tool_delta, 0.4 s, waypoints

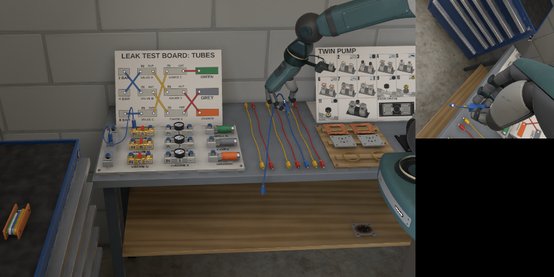R 223 649 1260, 33 92 23, -94 34 -4, 5, tips 16 36 124, 24 55 124, 6 58 125. Base. Camera 1797, 0 52 86, 100 0 0

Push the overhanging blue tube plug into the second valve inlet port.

R500501500500500500495t501512496i499496498m500492496 B550500500
